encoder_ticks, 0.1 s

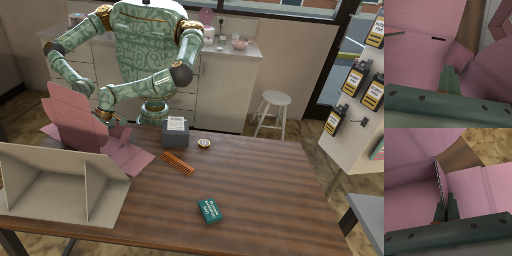R joints 69 28 -96 99 56 -85 -68, 516 -109 18, 51 -3 -86, -5 -100 0, 2. L joints 85 23 -106 89 72 -67 7, 558 74 57, 42 -10 -90, 90 -2 43, 0. Torso joints 339. Base. Camera 1089 694 686, -76 -30 -57, -42 90 8
2837,2370,953,3170,2681,1082,1273,2,3016,2307,842,3063,2866,1284,2130,0,339,0,0,2048

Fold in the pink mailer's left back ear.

2830,2365,948,3149,2680,1105,1252,0,3067,2384,868,3136,2989,1275,2043,0,338,0,0,2048
